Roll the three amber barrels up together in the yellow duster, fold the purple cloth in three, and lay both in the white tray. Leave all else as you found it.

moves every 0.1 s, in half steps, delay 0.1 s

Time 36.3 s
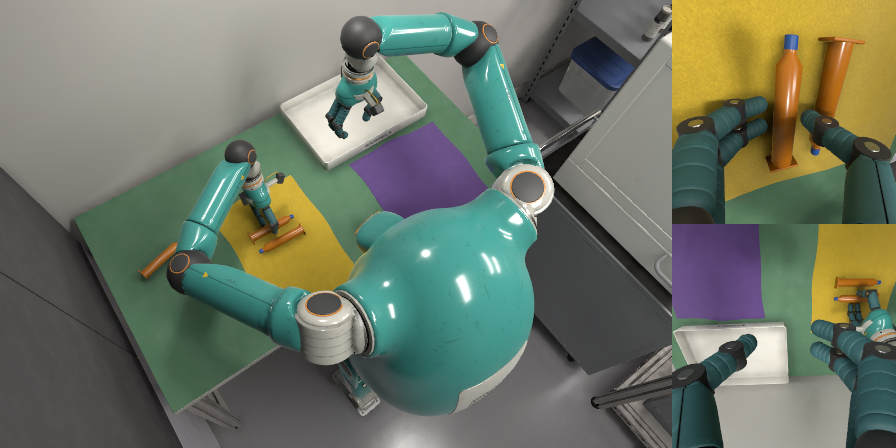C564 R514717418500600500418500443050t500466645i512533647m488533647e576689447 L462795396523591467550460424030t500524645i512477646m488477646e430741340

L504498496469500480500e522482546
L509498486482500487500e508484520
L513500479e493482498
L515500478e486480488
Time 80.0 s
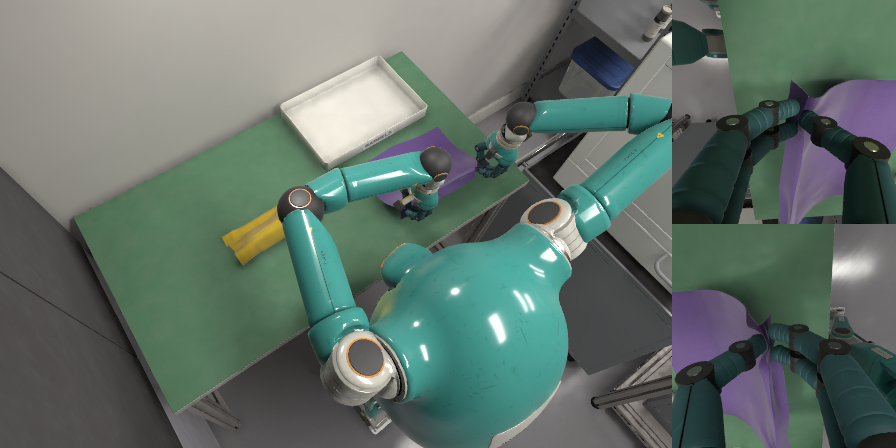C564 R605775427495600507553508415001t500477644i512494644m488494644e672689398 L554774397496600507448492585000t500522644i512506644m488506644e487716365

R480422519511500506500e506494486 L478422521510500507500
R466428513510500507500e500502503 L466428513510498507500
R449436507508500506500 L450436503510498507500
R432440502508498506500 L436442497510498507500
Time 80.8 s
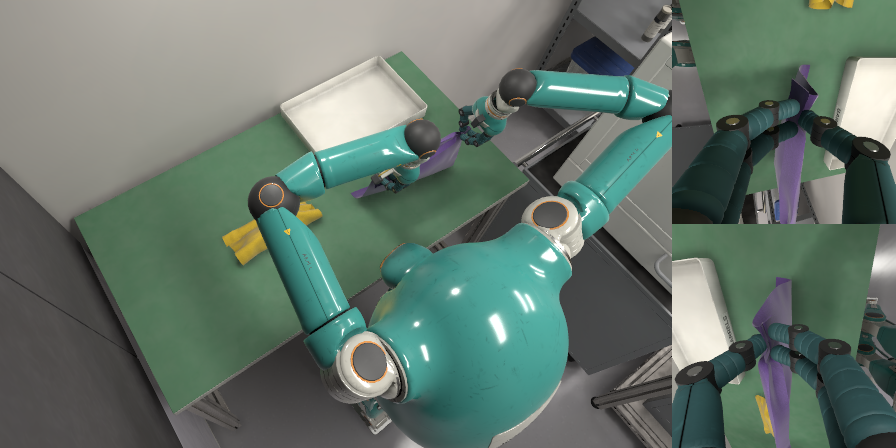C564 R584745432486597522552526419001t500477644i512494644m488494644e666692407 L534745400486596522448474581000t500521644i512506644m488506644e474697357

R419446494508498506500 L425446491508498506500e452444447
R419448494510498507500 L425448491508498506500e456456448
R419446494511498506500 L425446491510498507500
R422450494510498504500 L425450491508496509500
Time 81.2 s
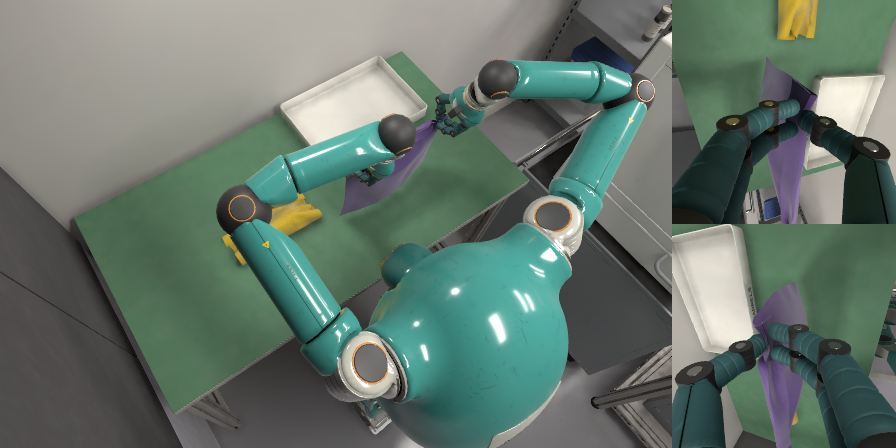C564 R567733431481594528552534421001t500477644i512494644m488494644e651695421 L518733399482594529449466579000t500521644i512506644m488506644e463688346

R427450496508498506500 L431450492508498506500
R443462496507498504500e440484519 L446460493507498504500
R462476498506498503500 L463474496504498504500
R480486500503500503500 L483486500
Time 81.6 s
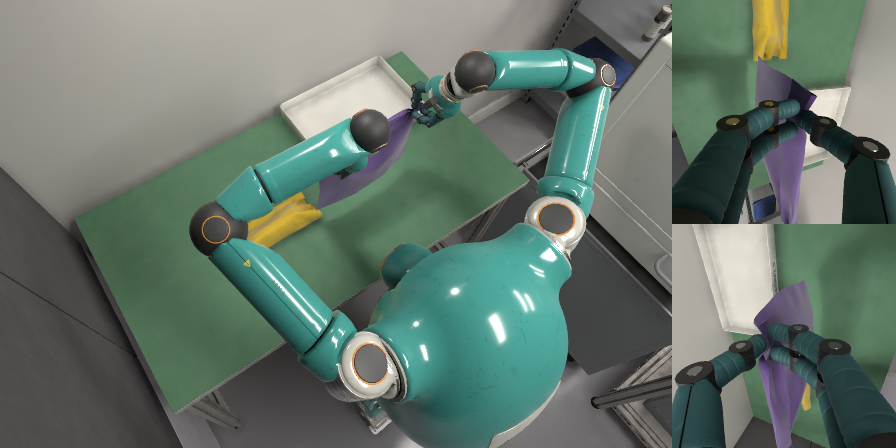C564 R552723430477591534552541425000t500477644i512494644m488494644e634694429 L503723397477591534449459575000t500521644i512506644m488506644e455684336

R494496500
hold
L500502500
hold
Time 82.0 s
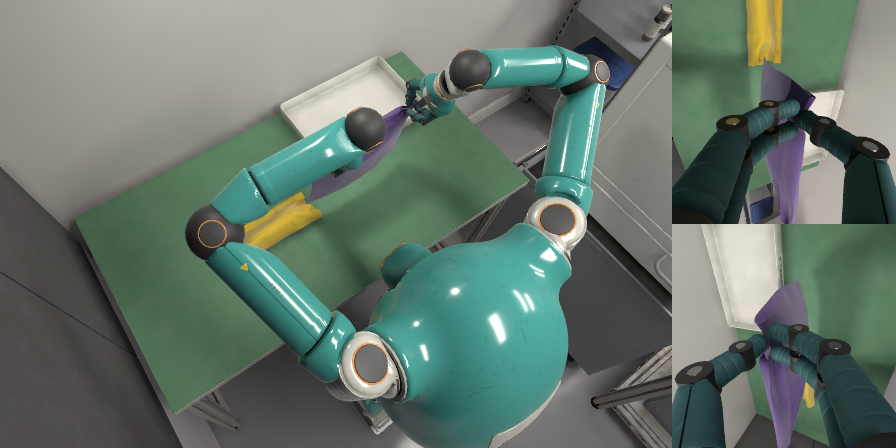C564 R550722430476591535551542425000t500477644i512494644m488494644e631693430 L501721397476591535449458575000t500521644i512506644m488507644e455683335

hold
B501499500
B503495500
B507489500
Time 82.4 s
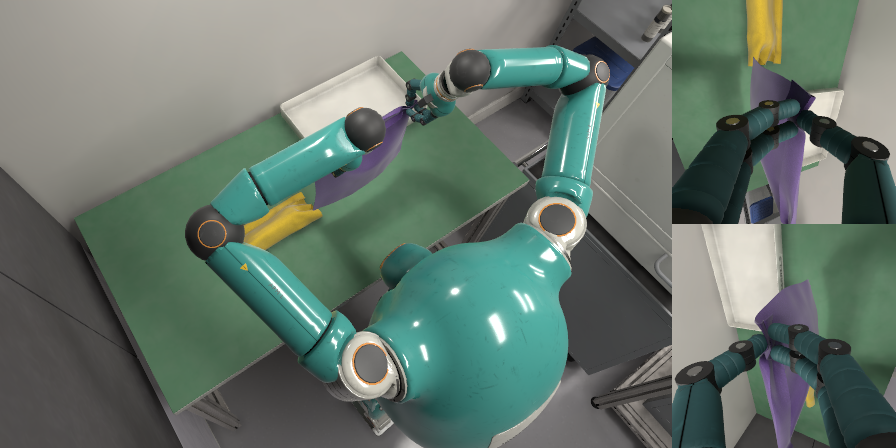C564 R550722430476591535551542425000t500477644i512494644m488494644e631693430 L501721397476591535449458575000t500521644i512506644m488507644e455683335

B512483500
L503500506500500500500 B517477500
B520471501
B522468501
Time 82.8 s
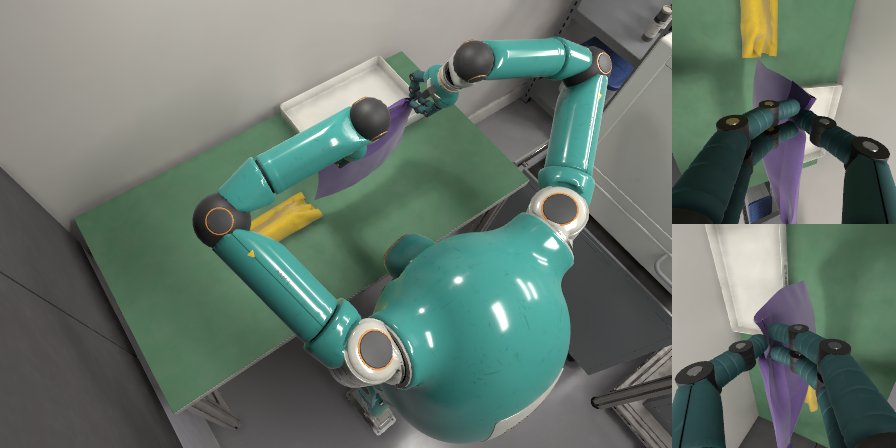C564 R553722437476591535551542425000t500477644i512494644m488494644e634693437 L504721404476591535449458575000t500521644i512506644m488507644e457683343

B523466501
B523465500
B523466500
B521469500
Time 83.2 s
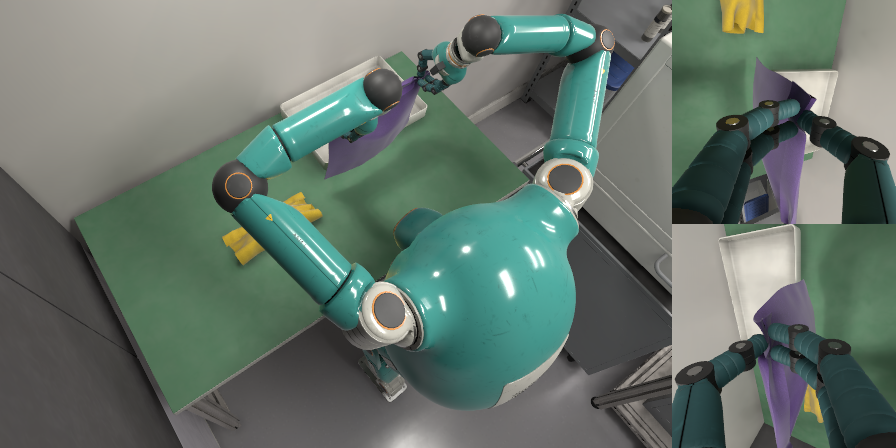C564 R559722454476591535551542425000t500477644i512494644m488494644e640693454 L510721421476591535449458575000t500521644i512506644m488507644e464683359

B519473501
B515478501
B511484500
L499500496 B507490500
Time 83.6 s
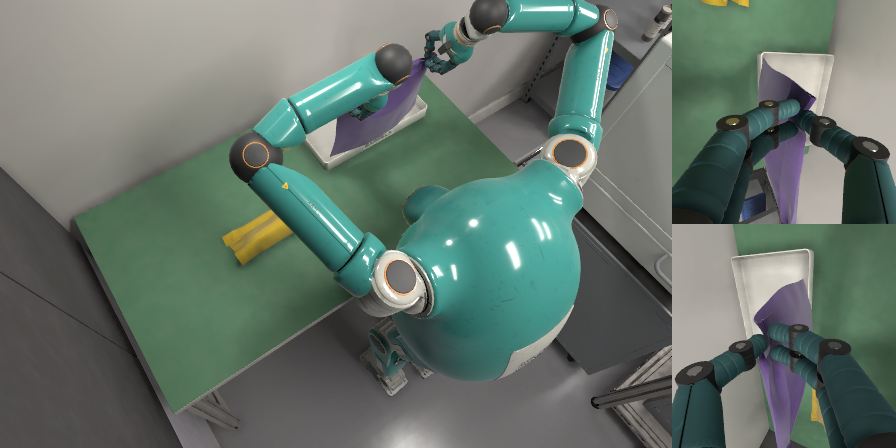C564 R564722468476591534551542425000t500477644i512494644m488494644e645693468 L515721435476591535449458575000t500521644i512506644m488507644e469683372

hold
hold
hold
hold
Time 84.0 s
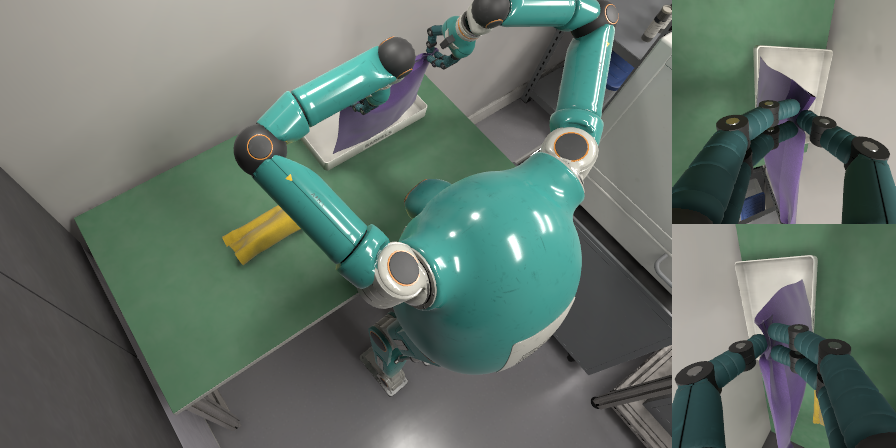C564 R565722471476591534551542425000t500477644i512494644m488494644e646693470 L516721437476591535449458575000t500521644i512506644m488507644e470683375

hold
hold
hold
hold
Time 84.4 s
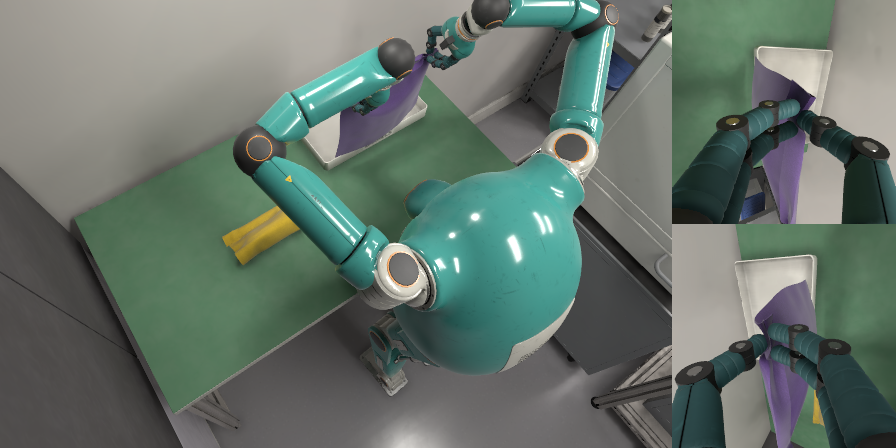C564 R565722470476591535551542425000t500477644i512494644m488494644e646693470 L516721437476591535449458575000t500521644i512506644m488507644e470684375

hold
hold
hold
hold
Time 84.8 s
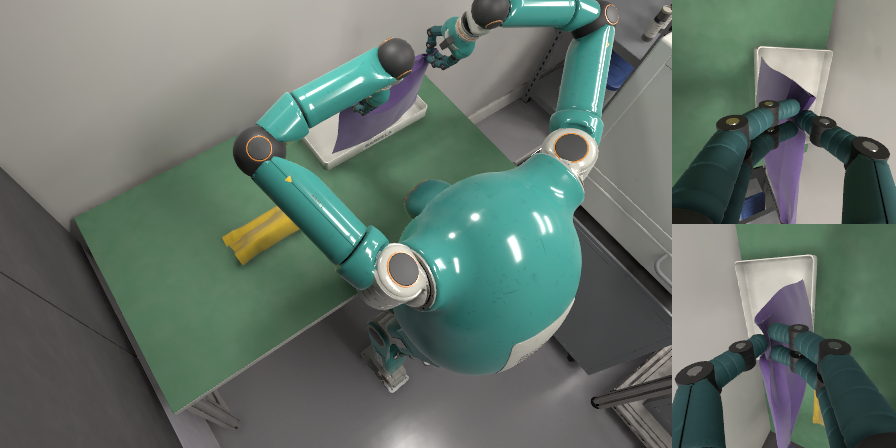C564 R565722470476591535551542425000t500477644i512494644m488494644e646693470 L516721437476591535449458575000t500521644i512506644m488507644e470683375

hold
hold
hold
hold
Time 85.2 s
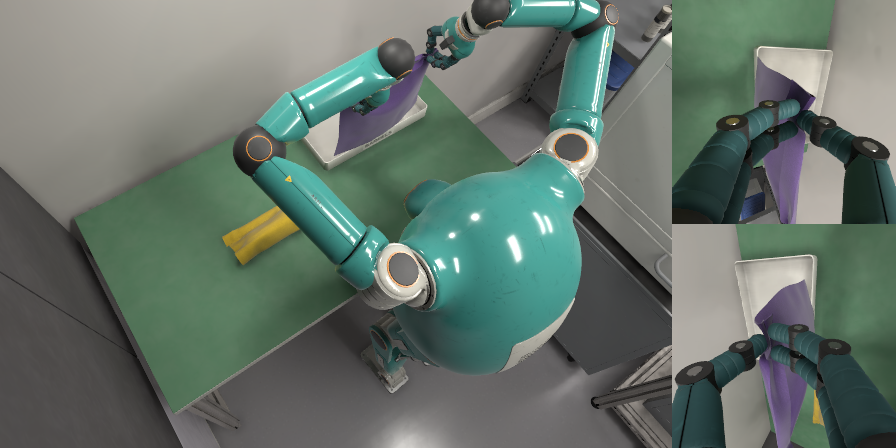C564 R565722470476591535551542425000t500477644i512494644m488494644e646693470 L516721437476591535449458575000t500521644i512506644m488507644e470683375

hold
hold
hold
hold
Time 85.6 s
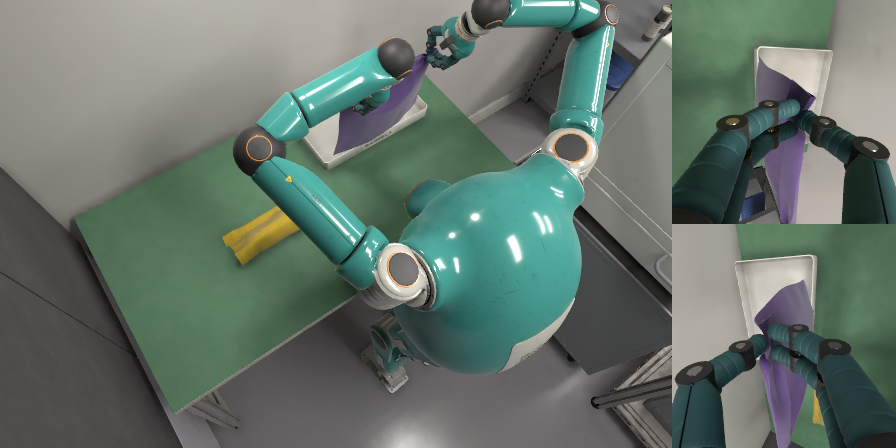C564 R565722470476591535551542425000t500477644i512494644m488494644e646693470 L516721437476591535449458575000t500521644i512506644m488507644e470683375

hold
R499500501 L499500501
R493502513 L493502513
R484506529501500501500 L484506529501500501500
R473512553504500502500 L472512552504500502500
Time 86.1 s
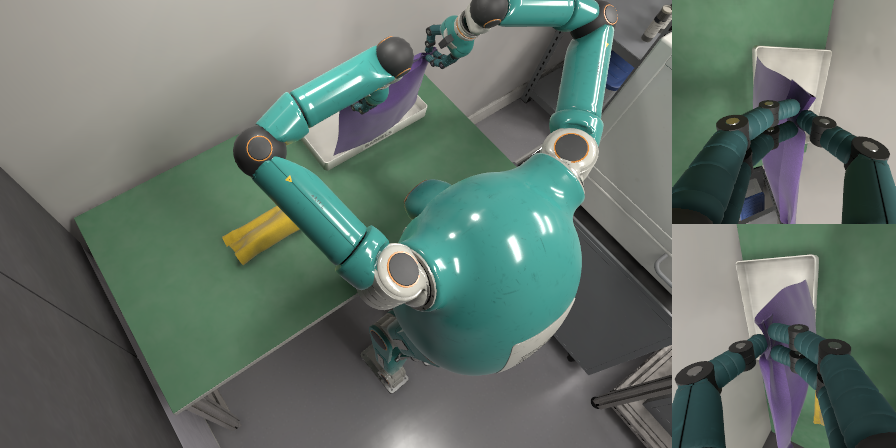C564 R564722472476591535551542425000t500477644i512494644m488494644e646693471 L515722439476591535449458575000t500521644i512506644m488507644e470684375

R464516567506500503500 L463516568506500503500
R460516574506500503500 L459518575506500503500
R459518575506500503500 L459518575506500503500
R460522571507500504500 L459522570507502504500
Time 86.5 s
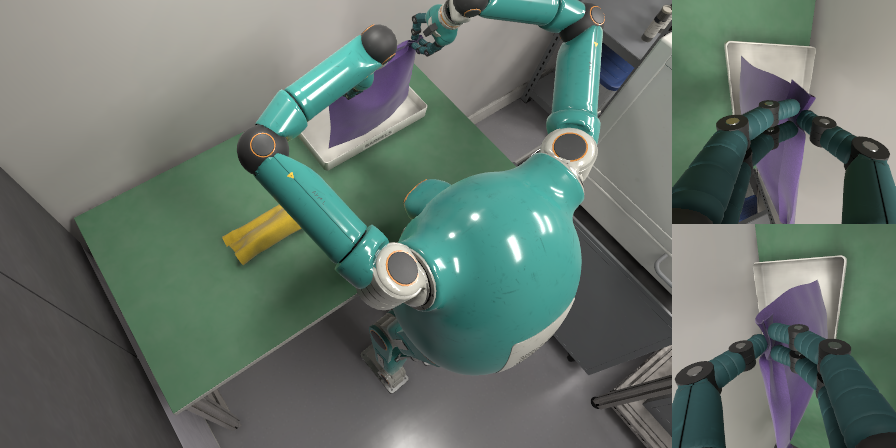C564 R556725487474589537551545427000t500477644i512494644m488494644e642697473 L507725453474589538449455573000t500521644i512506644m488507644e471687378

R460526563507500504500 L459526564507500504500
R460530560507500504500 L460530560507500504500
R460532557507500504500 L462532556507500504500
R469536543506500503500 L469534543
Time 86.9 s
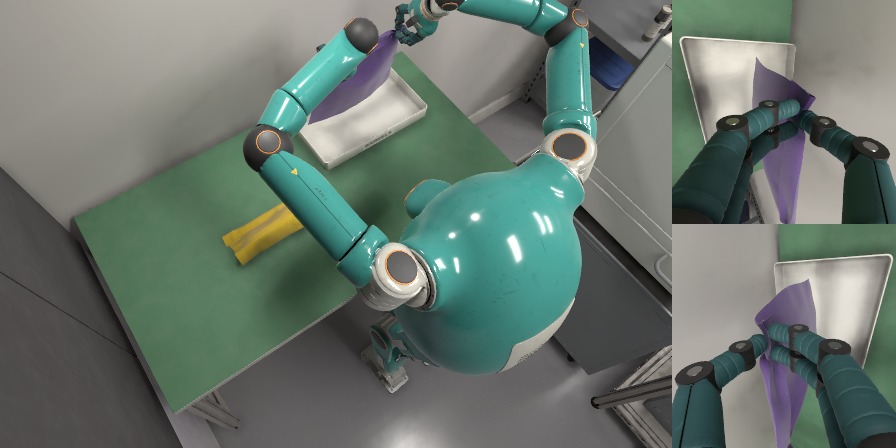C564 R547731500472587541549550429000t500477644i512494644m488494644e635702475 L499731467472587541451450571000t500521644i512506644m488507644e472692382

R482538525 L481538526
R501538499500500500500 L500540500500500500500
R516540476496500498500 L516540476496500498500
R526536464493500496500e524502496 L526536461493500496500
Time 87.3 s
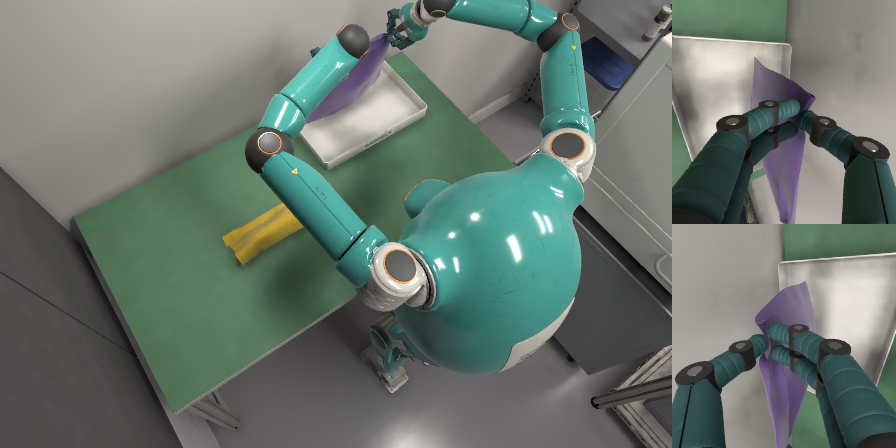C564 R545739504472586541549550429000t500477644i512494644m488494644e633706476 L496739471471586542451450571000t500521644i512506644m488507644e472697384

R531534457490500493500 L531534457490500493500
R532534453489500494500 L532534453489500491500
R532542453487500493500 L532540453489500491500
R532540453489500491500 L532540453489500491500
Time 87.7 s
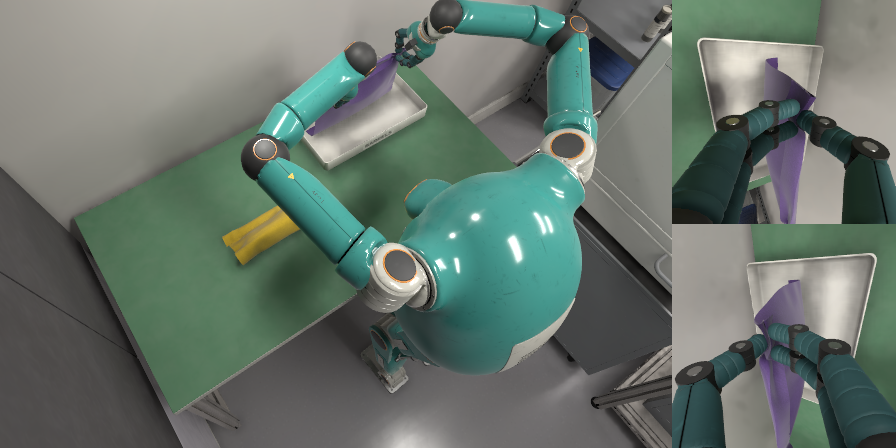C564 R551747494475590535551543426000t500477644i512494644m488494644e638707475 L503747461476590536449457574000t500521644i512506644m488507644e470700383

R531542454489500491500 L532542453487500493500
R528544460486500491500 L529542458487500493500
R522546471486500491500 L523546469486500491500
R507552490489500491500 L506552492489500491500
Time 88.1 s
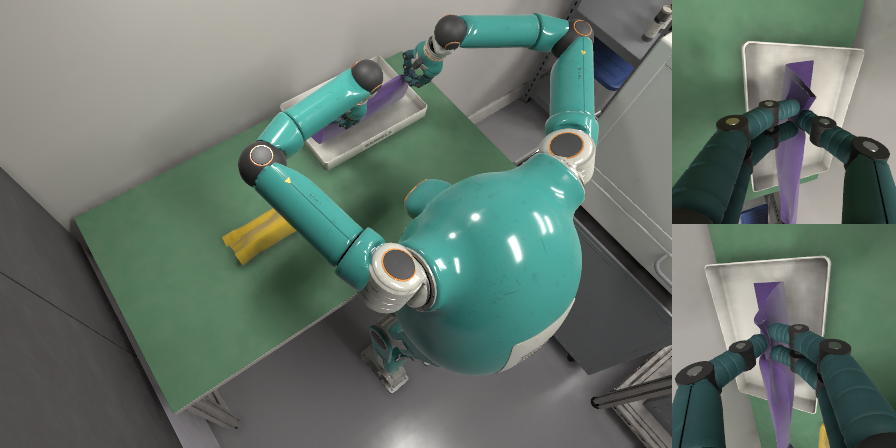C564 R558756485481594527554533422000t500477644i512494644m488494644e642710474 L509756452481594528447466578000t500521644i512506644m488506644e468704382

R490556512490500493500 L490558512490500493500
R480558528490500493500 L480558528490500493500
R477558536492500494500 L475558535490500493500
R475556540493500496500 L474556539492500494500
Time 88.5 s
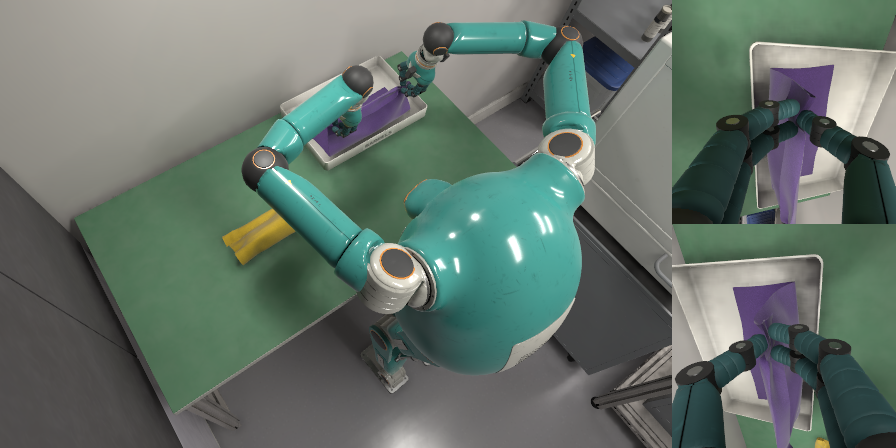C564 R556769488487597520555524420001t500477644i512494644m488494644e639715475 L507768455487597520445476580000t500521644i512506644m488506644e469711383

R474554542493500496500 L472554540493500496500
R472550540493500496500 L471552542494500497500
R472548540494500497500 L472550540494500497500
R474542539497500497500 L474540539496500496500
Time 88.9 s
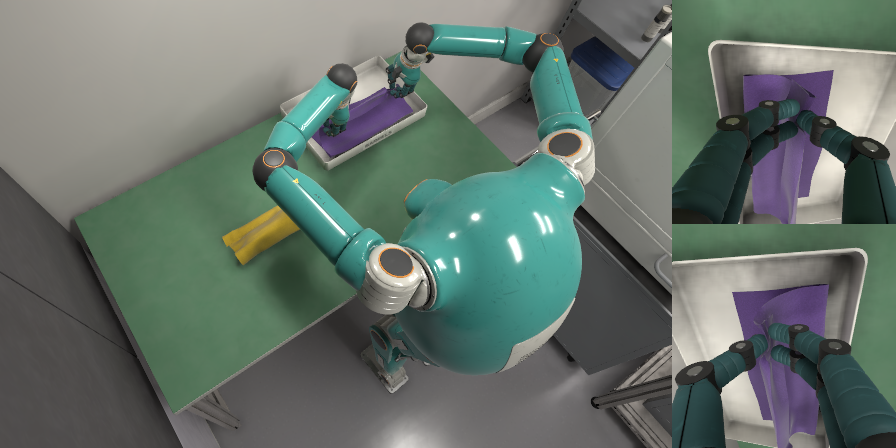C564 R550780496490599514556517419001t500477644i512495644m488495644e630722476 L501780464490598514444483581000t500521644i512506644m488506644e473718387

R478534535497500497500 L477534533
R490522515 L490524515
R502516496504500502500 L503516494503500503500
R515512478507500504500 L515510478506500503500
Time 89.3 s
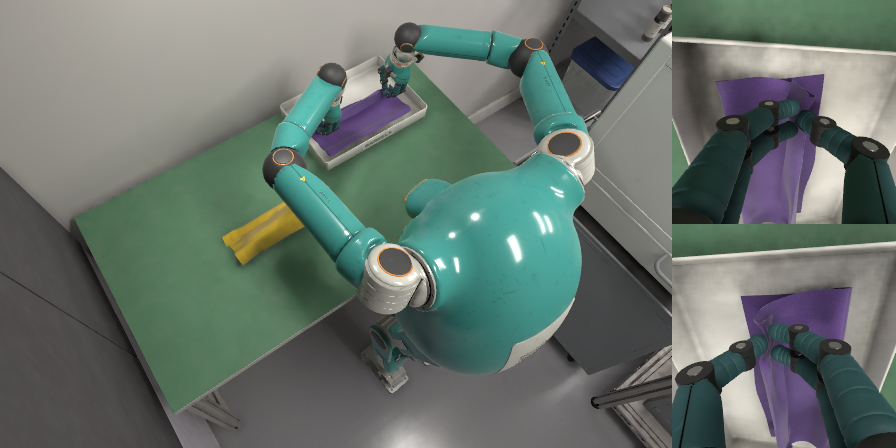C564 R546787502491599512556515419001t500477644i512495644m488495644e623726476 L498787469492599513444485581000t500521644i512506644m488506644e477723391

R522512468508500506500 L522510468507500504500
R523512467508500506500e541498500 L523514467508500506500
R521516469507500504500 L521516469508500506500
R518518475506500506500 L518518475507500504500e485500487
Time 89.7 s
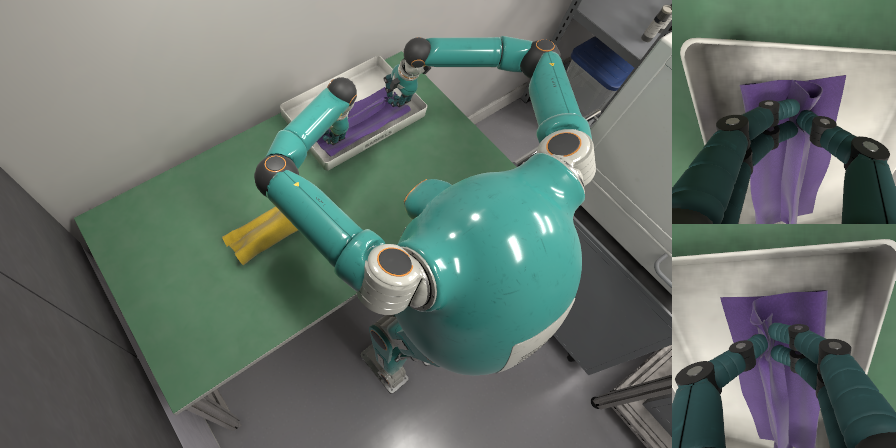C564 R550789495488598518556522420001t500477644i512495644m488495644e630726476 L502789462488598518445478581000t500521644i512506644m488506644e473724387

R516518479506500506500 L515518478507500504500
R510516485 L512514486
R506510492504500502500 L506510492503500503500
hold
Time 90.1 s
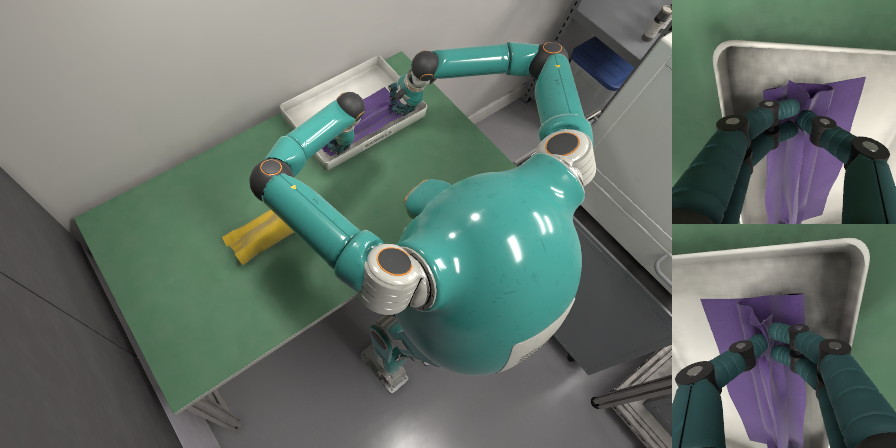C564 R553793491485596522555527421001t500477644i512495644m488495644e636728475 L505793459485596522446473579000t500521644i512506644m488507644e471725385

hold
R500500500 L500500500
hold
L500500500
R494496506499500499500 L496496507499500499500
R488492514496500498500 L491492514497500497500
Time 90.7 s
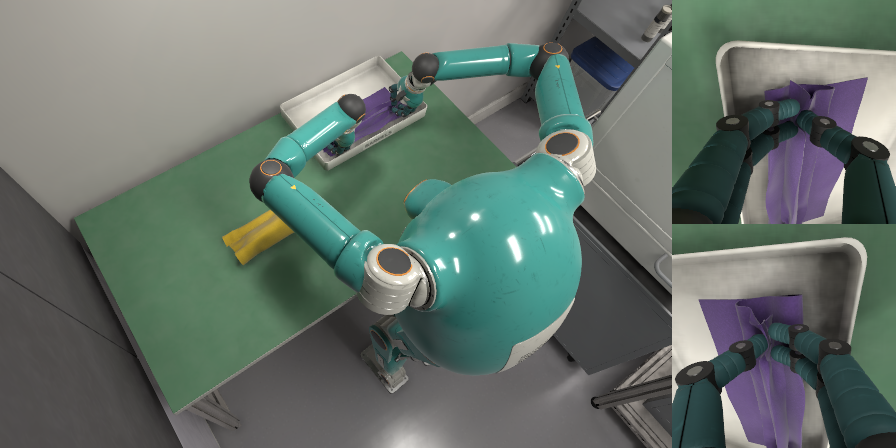C564 R553793491485596522555527421001t500477644i512495644m488495644e636728475 L505793458485596523446473579000t500521644i512506644m488506644e471725385

R481486526494502497500 L481488526494500497500
R477486536494502497500 L474486536494500497500
R469488546496500496500 L469488546494500497500
R468492550496500496500 L466492549497500497500
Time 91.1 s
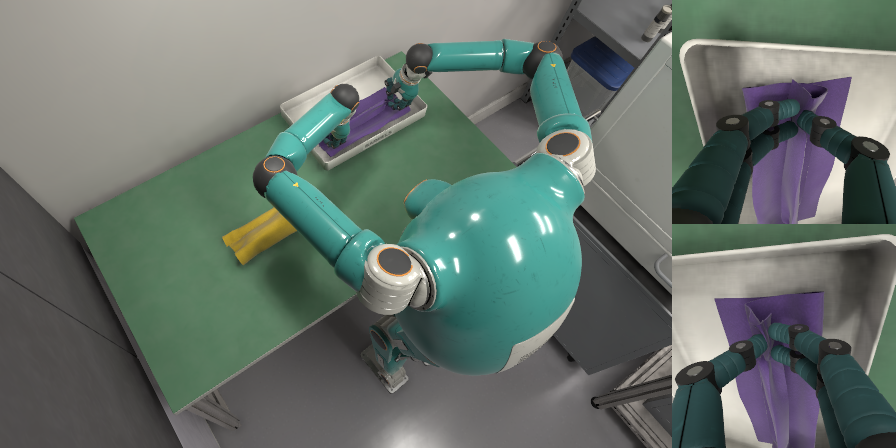C564 R550791496486597519555524420001t500477644i512495644m488495644e631727476 L501791463487597520445476580000t500521644i512506644m488507644e473724387

R466496549 L466496549499500499500
R466498549 L466500549
R468500547 L466502549
R469500546 L468502547
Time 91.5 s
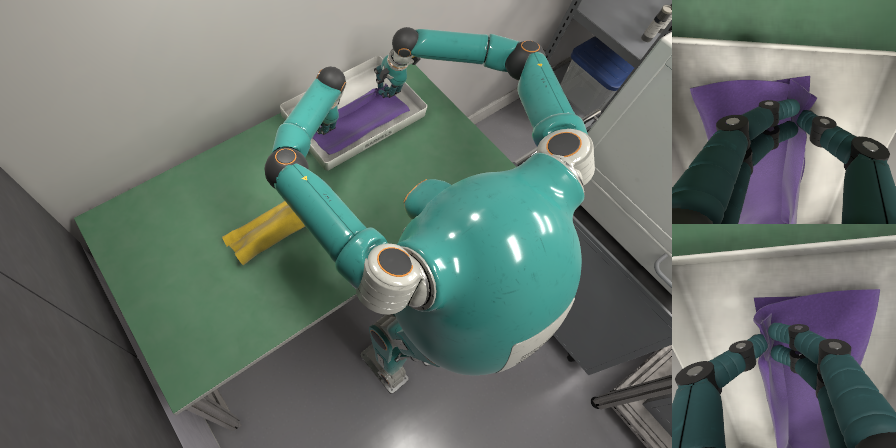C564 R542790507488598517555520419001t500477644i512495644m488495644e620728476 L494790474488598517445479581000t500521644i512506644m488507644e479724392

R474500539504500502500 L472500540
R480498528 L480500528
R496498507 L494496506
R510494488500500500500 L509494486
